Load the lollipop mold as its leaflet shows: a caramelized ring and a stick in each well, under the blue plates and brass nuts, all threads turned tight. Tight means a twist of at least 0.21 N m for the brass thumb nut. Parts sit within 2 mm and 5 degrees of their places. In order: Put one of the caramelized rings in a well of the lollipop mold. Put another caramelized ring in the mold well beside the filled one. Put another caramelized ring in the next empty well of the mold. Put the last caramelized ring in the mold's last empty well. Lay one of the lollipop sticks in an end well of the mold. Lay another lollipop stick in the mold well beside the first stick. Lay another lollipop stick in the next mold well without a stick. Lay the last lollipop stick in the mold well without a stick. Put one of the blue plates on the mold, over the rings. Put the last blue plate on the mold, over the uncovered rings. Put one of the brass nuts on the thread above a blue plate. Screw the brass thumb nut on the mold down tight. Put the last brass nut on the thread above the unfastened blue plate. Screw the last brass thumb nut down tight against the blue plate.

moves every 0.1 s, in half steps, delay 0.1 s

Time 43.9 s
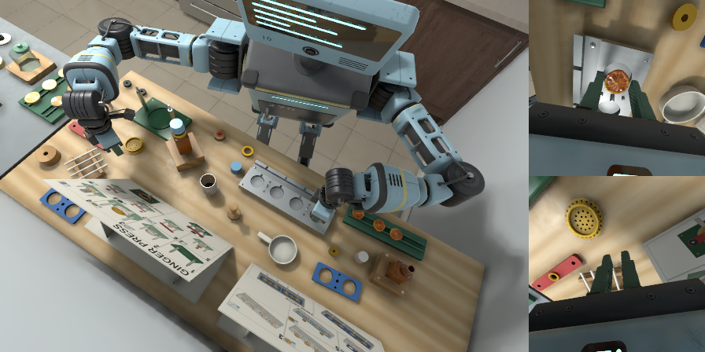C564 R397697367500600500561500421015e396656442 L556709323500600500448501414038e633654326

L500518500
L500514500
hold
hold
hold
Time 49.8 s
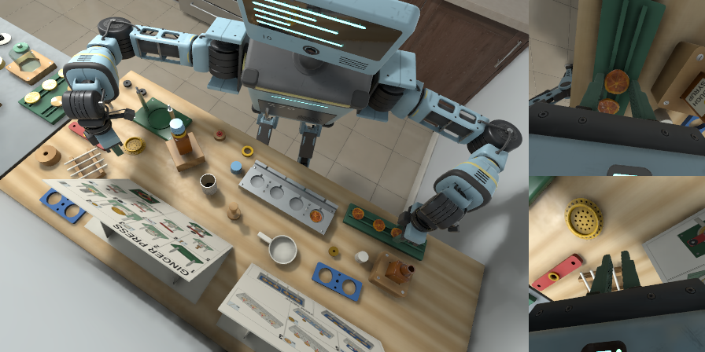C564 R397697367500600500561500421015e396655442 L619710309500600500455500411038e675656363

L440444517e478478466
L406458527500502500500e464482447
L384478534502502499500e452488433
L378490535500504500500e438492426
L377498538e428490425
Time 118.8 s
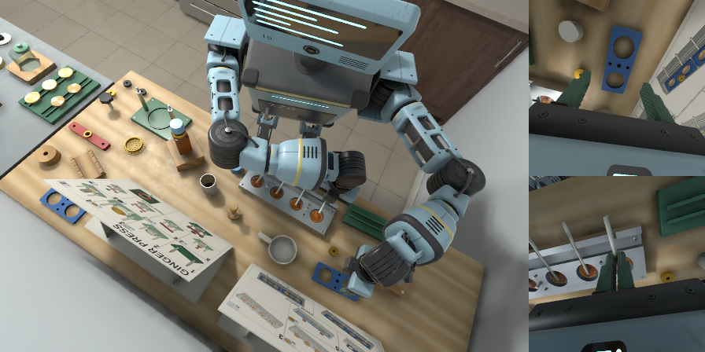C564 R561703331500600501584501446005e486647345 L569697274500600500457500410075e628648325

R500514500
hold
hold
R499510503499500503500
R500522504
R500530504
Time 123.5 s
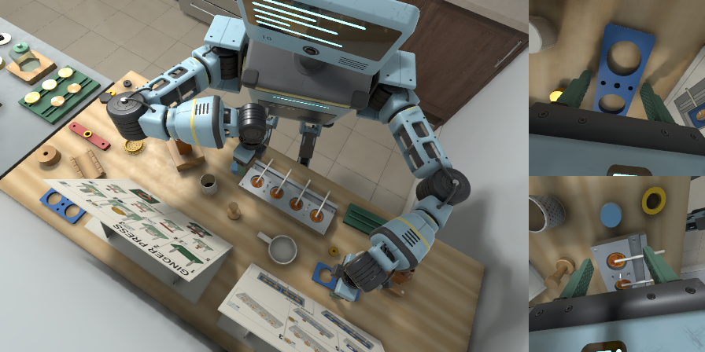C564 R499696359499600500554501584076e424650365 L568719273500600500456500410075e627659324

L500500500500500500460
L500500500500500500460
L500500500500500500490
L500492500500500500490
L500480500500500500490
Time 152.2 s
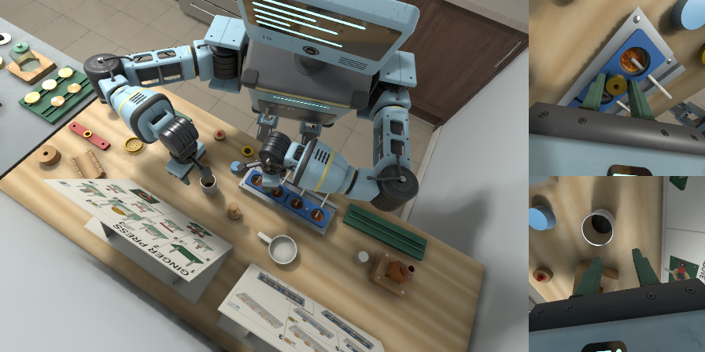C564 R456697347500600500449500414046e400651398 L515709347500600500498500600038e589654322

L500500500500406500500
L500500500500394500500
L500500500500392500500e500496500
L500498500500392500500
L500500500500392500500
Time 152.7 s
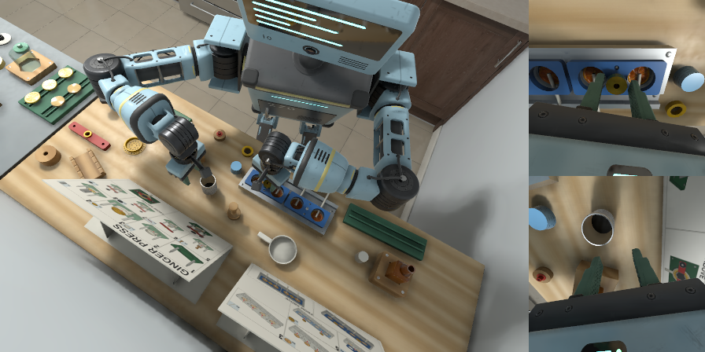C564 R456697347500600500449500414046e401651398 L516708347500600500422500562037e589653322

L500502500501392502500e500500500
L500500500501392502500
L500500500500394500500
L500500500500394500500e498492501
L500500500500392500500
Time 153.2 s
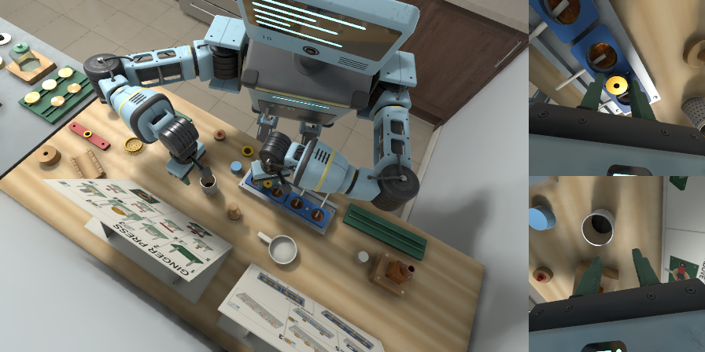C564 R456697347500600500449500414046e401651398 L516709347500600500405500469037e589653322

L500498500500392500500
L500500500500392500500
L500500500500392500500e500494500
L500500500501392502500
L500500500501392502500
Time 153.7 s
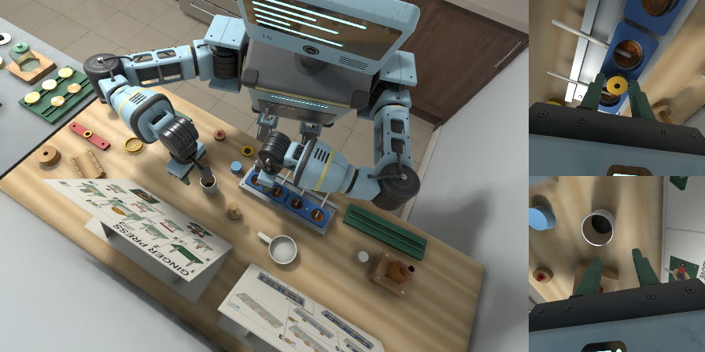C564 R456697347500600500449500414046e401651398 L516709347500600500475500403037e589652322

L500500500500392500500e500494500
L500500500500392500500
L500500500500392500500
L500500500501392502500e498496501
L500500500501392502500
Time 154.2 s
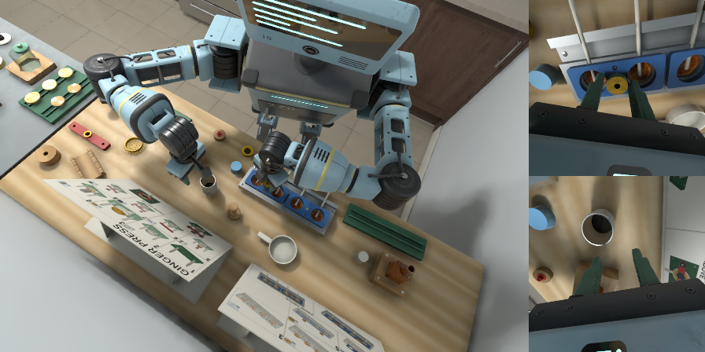C564 R456697347500600500449500414046e401651398 L516709347500600500568500427037e589651322

L500500500500392500500
L500500500500392500500e500494500
L500500500500392500500
L500500500501392502500
L500500500501396502500e498496501
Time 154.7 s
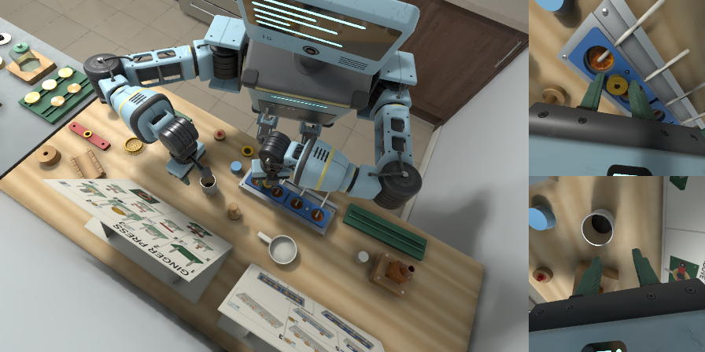C564 R456697347500600500449500414046e400651398 L516709347500600500598500517037e589649322

L500500500500414500500
L500500500500440500462
L500500500500480500500
L500500500500522500500
L500500500500564500500e500500500
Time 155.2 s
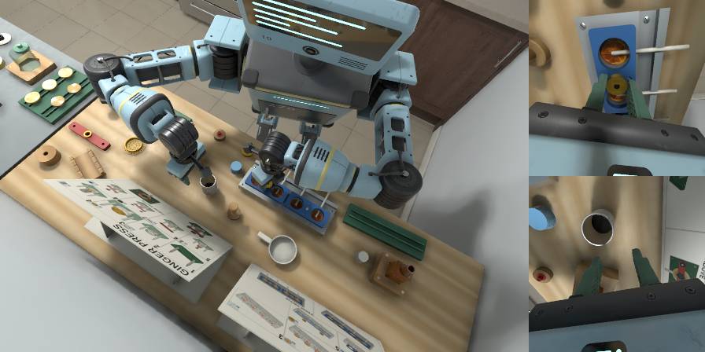C564 R456697347500600500449500414046e400651398 L516709347500600500577500563029e589649322

L500500500500594500500
L500500500500606500500
L500500500500608500500e500502500
L499500498500608500500
L499500498499608498500
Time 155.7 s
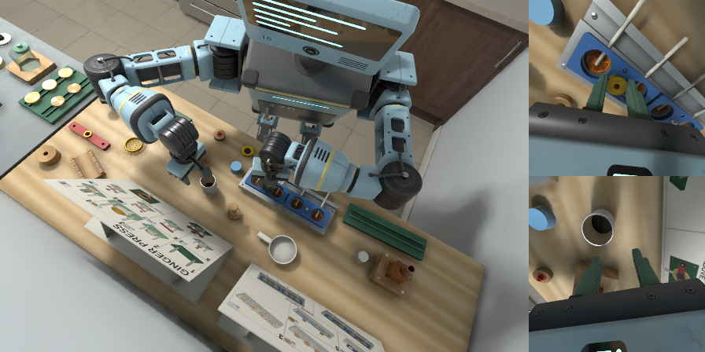C564 R456697347500600500449500414046e401651398 L516709347500600500598500481028e589650322

L499500498500608500500
L499500498500608500500e500500500
L499500498497608499500
L497500499498608501500
L497500499500606500500
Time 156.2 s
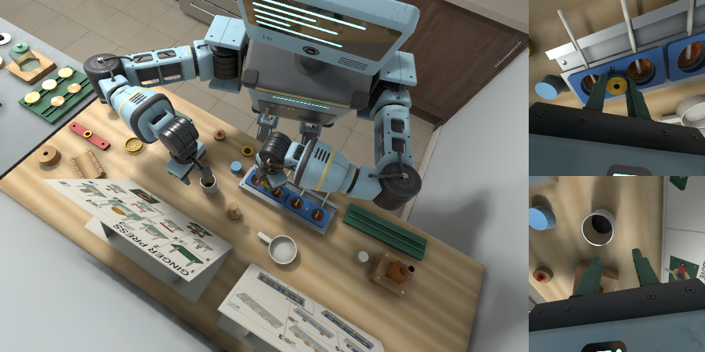C564 R456697347500600500449500414046e401651398 L516709347500600500537500407028e589651322

L498500501499608498500e500498500
L498500501500608500500
L498500501500608500500
L498500501500608500500
L498500501500608500500e502502499
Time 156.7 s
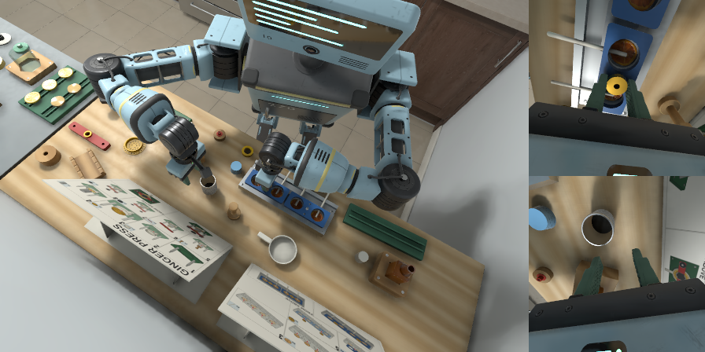C564 R456697347500600500449500414046e401651398 L516709347500600500443500418028e589652322

L498500501500608500500
L498500501500608500500
L498500501500608500500e500498500
L498500501500608500500
L498500501500608500500
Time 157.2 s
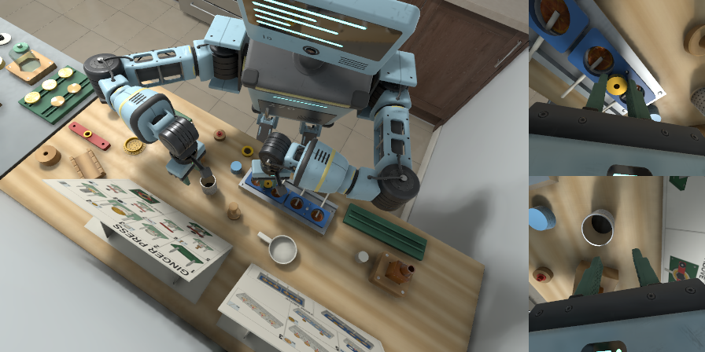C564 R456697347500600500449500414046e400651398 L516709347500600500400500503028e589653322

L498500501500608500500
L500500500500608500500e500498500
L500500500498608501500
L500500500497608499500
L500500500499604498500
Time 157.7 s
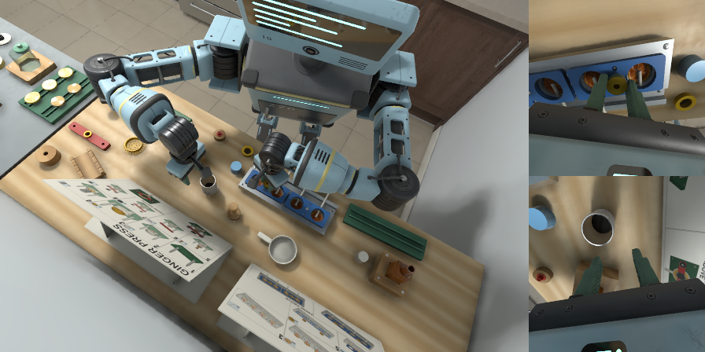C564 R456697347500600500449500414046e400651398 L516709347499600500448500586028e589653322

L500500500499588498500
L500500500500564500500
L500500500500536500500e500494500
hold
hold
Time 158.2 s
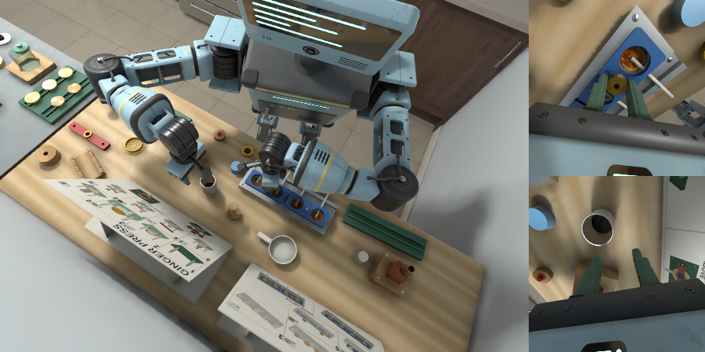C564 R456697347500600500449500414046e400651398 L516709347500600500506500600028e589654322

hold
L500500500500484500510
L500500500500464500500
L500500500500434500500
L500500500500408500500
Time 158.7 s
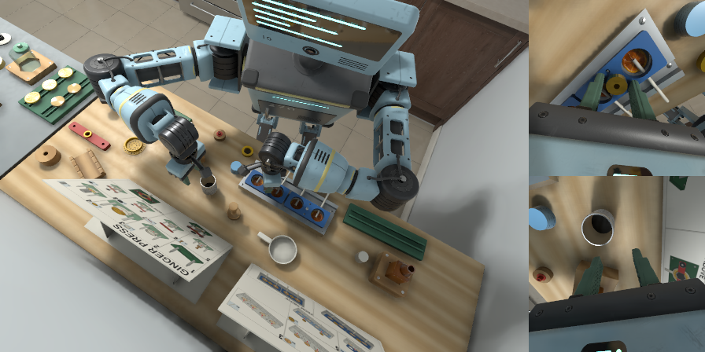C564 R456697347500600500449500414046e401651398 L516709347500600500487500599038e589653322

L500500500500394500500e498494501
L500500500500392500500
L500500500498392501500
L500502500500392500500
L500500500501392502500e500494500
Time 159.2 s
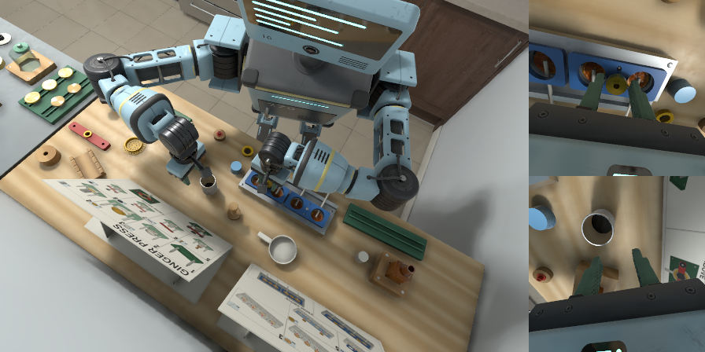C564 R456697347500600500449500414046e401651398 L516709347500600500411500546038e589653322

L500500500501392502500
L500498500500392500500
L500498500500392500500
L500500500500392500500e498492501
L500502500500394500500
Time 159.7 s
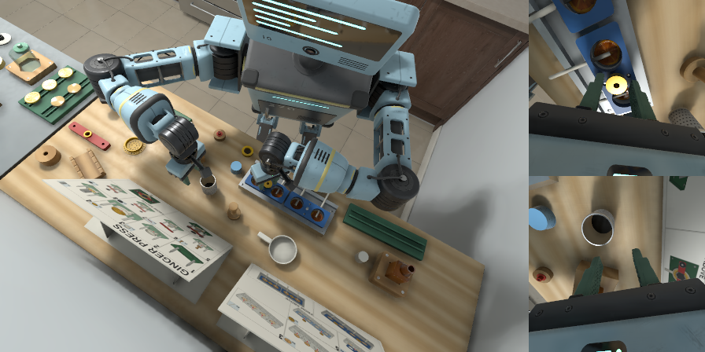C564 R456697347500600500449500414046e401651398 L516709347500600500414500450038e589653322

L500500500500394500500
L500500500501392502500
L500500500501392502500e500496500
L500500500500392500500
L500500500500392500500
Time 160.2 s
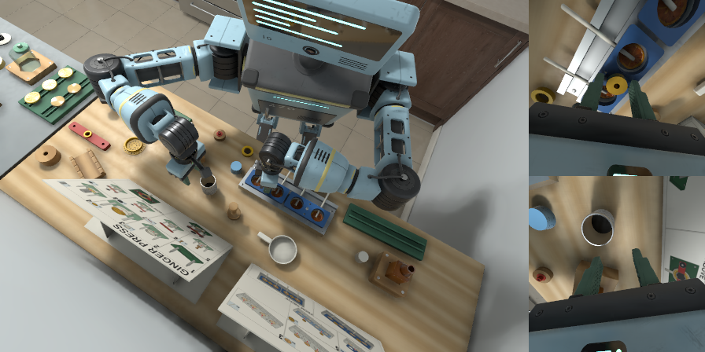C564 R456697347500600500449500414046e400651398 L516709347500600500495500400038e589652322

L500498500500392500500e498494501
L500500500501392502500
L500500500501392502500
L501502502500392500500e500496500
L500500500500392500500
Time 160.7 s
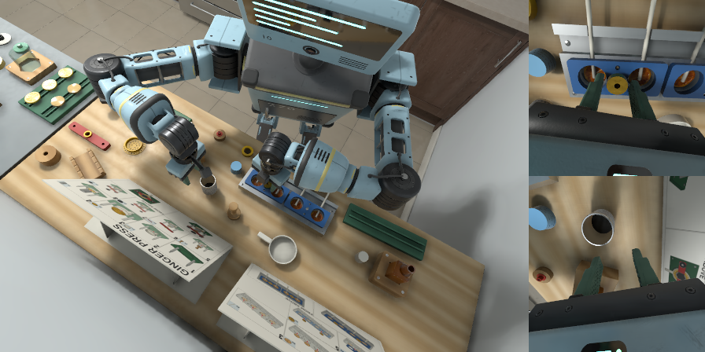C564 R456697347500600500449500414046e401651398 L516709347500600500581500441038e589651322

L500500500500392500500
L500500500501392502500e504494500
L500500500501392502500
L500500500500396500500
L500500500500414500500
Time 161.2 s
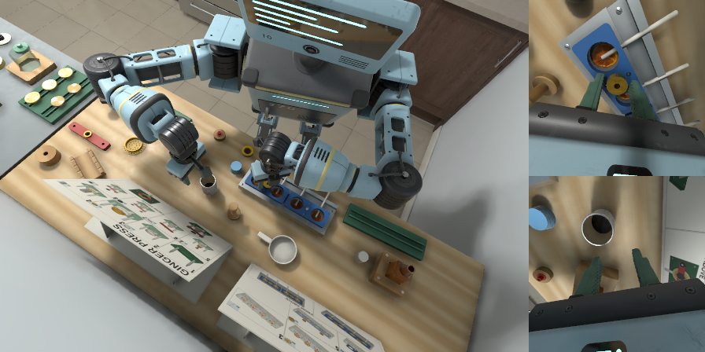C564 R456697347500600500449500414046e401651398 L516709347500600500593500536038e589650322

L500500500500438500461e500492500
L500500500500480500500
L500500500500522500500
L500498500500564500500
L500498500500594500500
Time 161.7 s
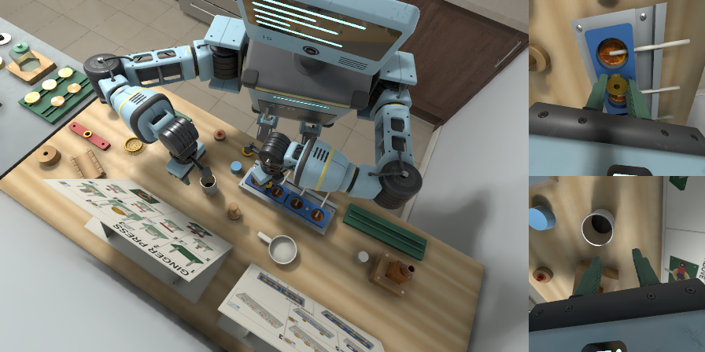C564 R456697347500600500449500414046e401651398 L516709347500600500583500555028e589649322

L500498500500606500500
L500498500500608500500e500502500
L500498500500608500500
L500498500500608500500
L500498500500608500500e498498501
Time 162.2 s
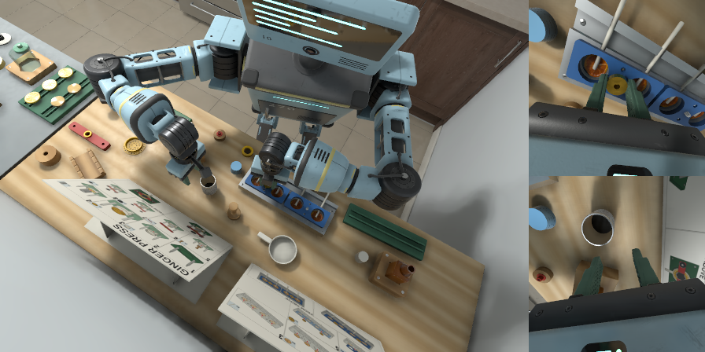C564 R456697347500600500449500414046e401651398 L516709347500600500593500462028e589651322

L500498500500608500500
L500498500499608498500
L500498500499608498500
L500498500500608500500e500500500
L500498500500608500500
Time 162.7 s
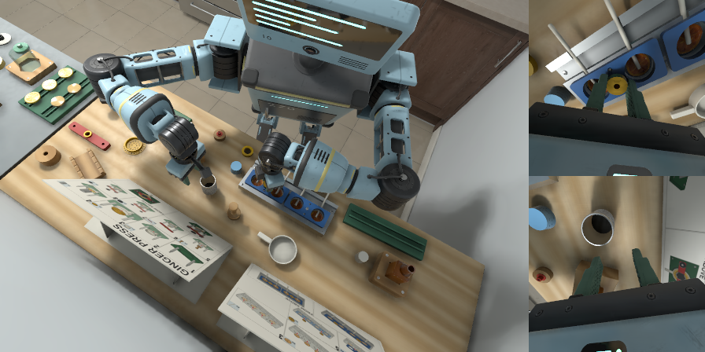C564 R456697347500600500449500414046e401651398 L516709347500600500519500402028e589652322

L500498500500608500500
L500498500500608500500
L500498500499608498500e500494500
L500498500499608498500
L500500500500608500500
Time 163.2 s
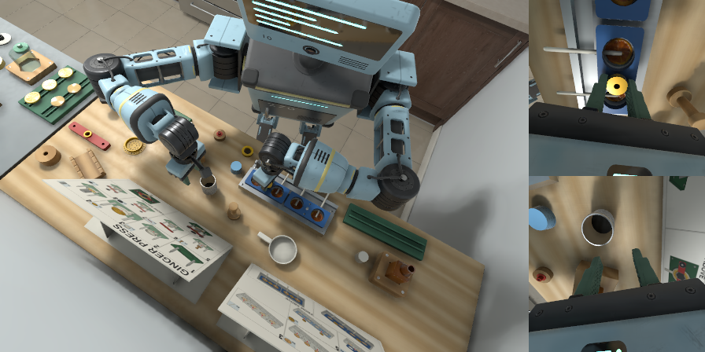C564 R456697347500600500449500414046e401651398 L516709347500600500428500431028e589652322

L500500500500608500500
L500500500500608500500
L500500500500608500500e500496500
L500500500500608500500
L500500500500608500500
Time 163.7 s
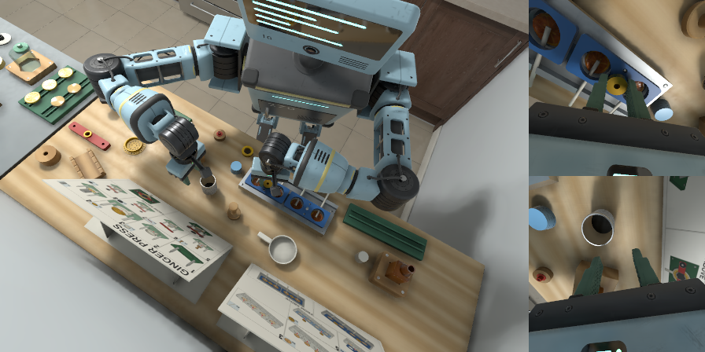C564 R456697347500600500449500414046e401651398 L516709347500600500403500523028e589653322

L500500500500608500500
L500500500500608500500
L500500500500608500500e500496500
L500500500499604498500
L500500500499586498500
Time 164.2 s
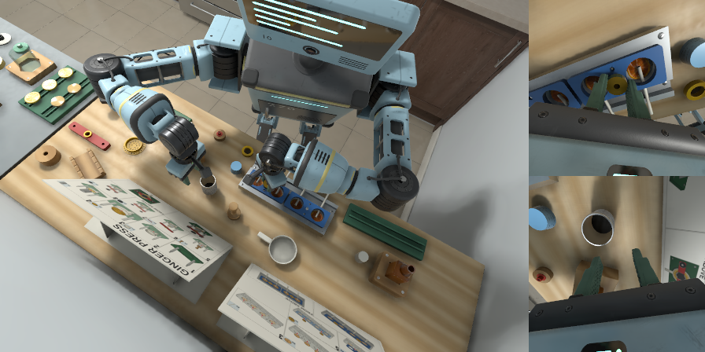C564 R456697347500600500449500414046e401651398 L516709347500600500466500594028e589654322

L500500500500564500500
L500500500498536501500
hold
L500500500500502500500
hold
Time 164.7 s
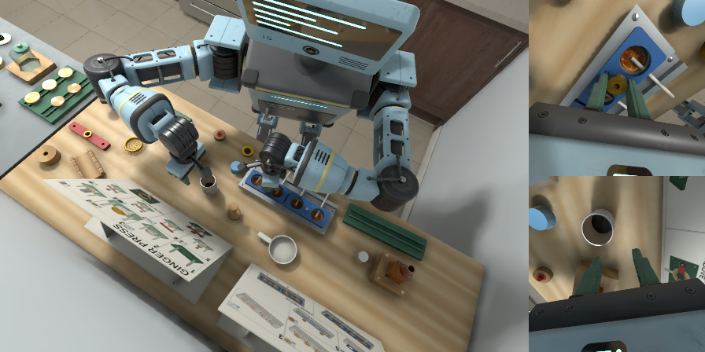C564 R456697347500600500449500414046e400651398 L516709347500600500505500600028e589654322

hold
L500498500500484500510
L500498500500464500500
L500500500500434500500e500494500
L500500500500408500500
L500500500500396500500
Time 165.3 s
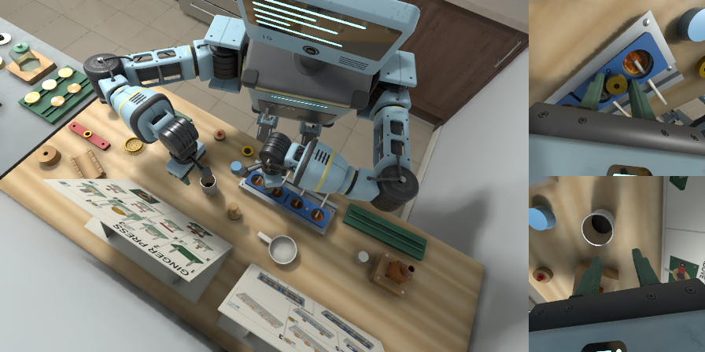C564 R456697347500600500449500414046e400651398 L516709347500600500479500598038e589654322

L500500500500392500500e500498500
L500500500500392500500
L500500500500392500500
L500500500501392502500e498496501
L500500500501392502500
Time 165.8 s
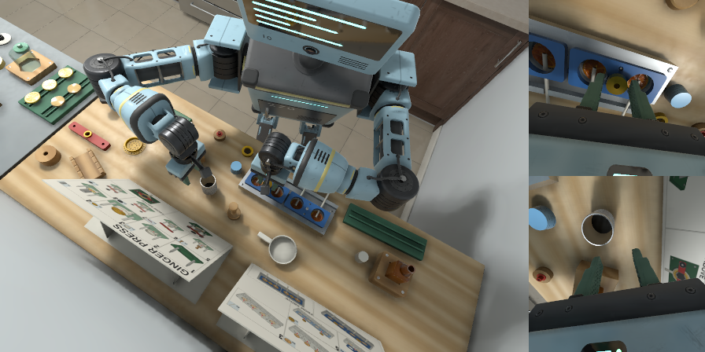C564 R456697347500600500449500414046e401651398 L516709347500600500407500537038e589653322

L500500500500392500500
L498500501500392500500e496498500
L498498501500392500500
L500500500500392500500
L500498500500394500500e498492501
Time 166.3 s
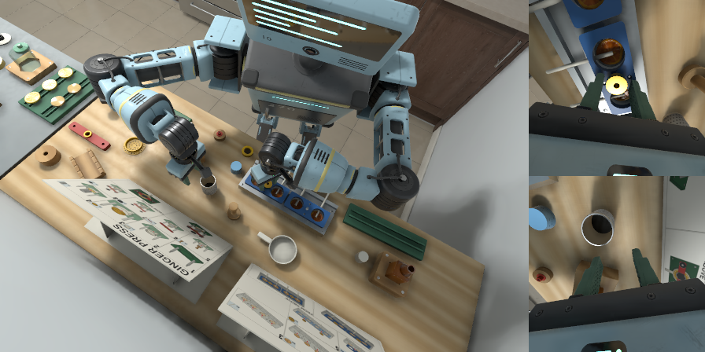C564 R456697347500600500449500414046e400651398 L516709347500600500419500441038e589653322

L502500499500394500500
L500500500500392500500
L500502500501392502500
L500498500501392502500e504494500
L500498500500392500500
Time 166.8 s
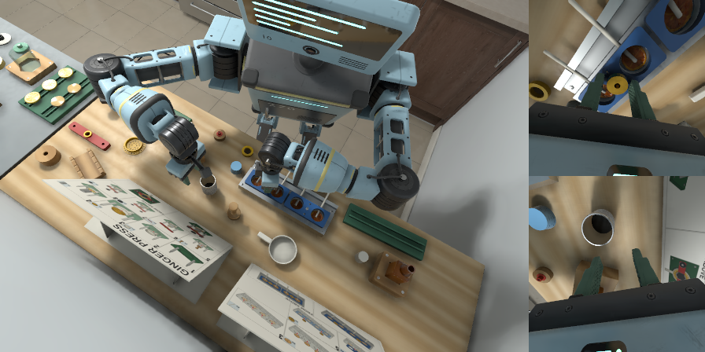C564 R456697347500600500449500414046e401651398 L516709347500600500504500400038e589652322

L500500500500392500500
L500502500500392500500e500496500
L500500500500392500500
L500498500500392500500
L500500500501392502500e500496500
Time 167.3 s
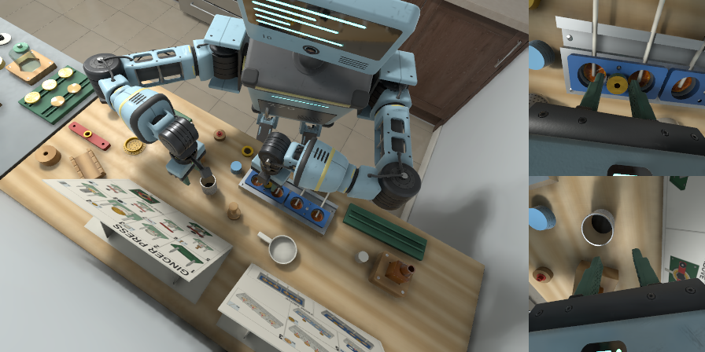C564 R456697347500600500449500414046e401651398 L516709347500600500586500450038e589651322

L500500500501392502500
L500500500500394500500
L500498500500396500500e498494501
L500500500500412500500
L500500500500438500462
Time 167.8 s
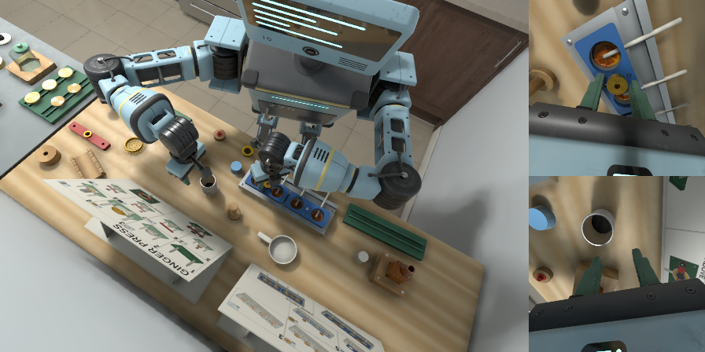C564 R456697347500600500449500414046e401651398 L516709347500600500590500544038e589650322

L500500500500482500500
L500500500500522500500
L500500500500564500500e500500500
L500500500500592500500
L500500500500606500500
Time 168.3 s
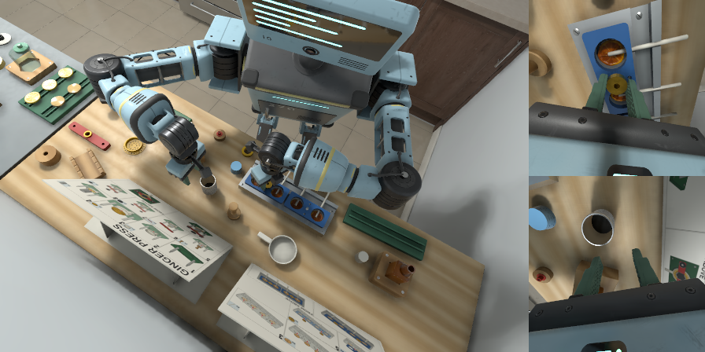C564 R456697347500600500449500414046e401651398 L516709347500600500588500548029e589650322

L500500500500608500500e498498501
L500500500500608500500
L499500498500608500500
L499500498500608500500
L499500498500608500500
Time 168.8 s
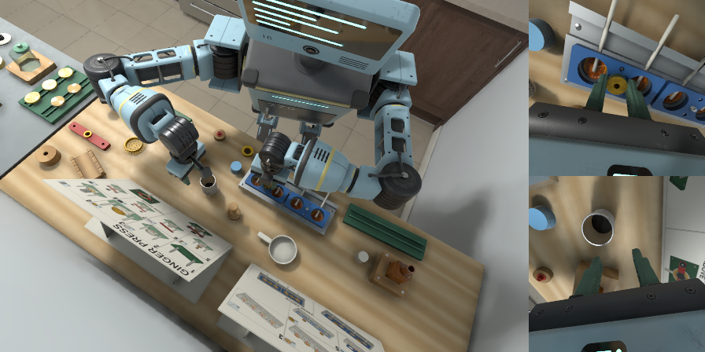C564 R456697347500600500449500414046e401651398 L516709347500600500588500453029e589651322

L499500498500608500500e500500500
L497500499500608500500
L497500499500608500500
L498500501500608500500
L498500501498608501500e500500500
